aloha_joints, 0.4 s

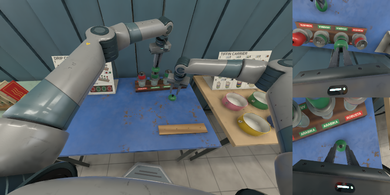R joints 91 29 -102 98 77 -77 85, 670 -141 71, 21 -5 -98, -24 -97 0, 36. L joints 99 1 -98 49 91 -87 -106, 799 11 208, 18 10 -98, -45 89 0, 14. Torso joints 679. Base. Head 7 49. Camera 135 8 601, 65 8 -76, 12 -99 0
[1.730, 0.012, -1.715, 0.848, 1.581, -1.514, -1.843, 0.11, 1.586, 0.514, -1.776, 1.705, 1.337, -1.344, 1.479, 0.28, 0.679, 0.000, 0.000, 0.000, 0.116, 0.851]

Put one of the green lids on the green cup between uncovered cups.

[1.732, 0.018, -1.715, 0.856, 1.581, -1.515, -1.840, 0.00, 1.586, 0.510, -1.776, 1.701, 1.337, -1.344, 1.478, 0.28, 0.679, 0.000, 0.000, 0.000, 0.117, 0.851]
